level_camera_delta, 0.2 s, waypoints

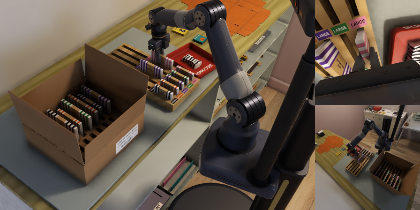R 75 1041 1376, 10 99 -6, 59 -1 81, 14. Base. Camera 1121, 4 70 71, 100 -6 0

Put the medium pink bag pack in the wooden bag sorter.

R500500500500500500511 B500500500
